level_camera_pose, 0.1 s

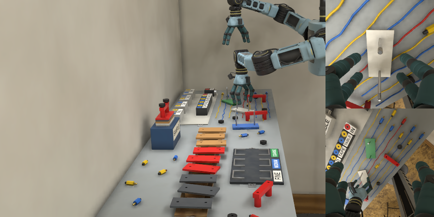R 382 262 2491, 0 100 0, 92 0 40, 112, tips 19 -66 131, 19 66 131, -19 66 131, -19 -66 131. L 370 532 2250, 0 100 -1, 80 0 61, 61, tips 19 39 131, 19 -38 131, -19 -38 131, -19 38 131. Base. Camera 596, -2 24 97, 100 6 0
R596566873500600500592500540112t500500500i500500500m500500500r500500500 L592633813500600499580500561061t500500500i500500500m500500500r500500500 B500500500

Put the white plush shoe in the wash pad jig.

R596565873 L593640813500600500580500560064t500501500i500498500m500498500r500502500
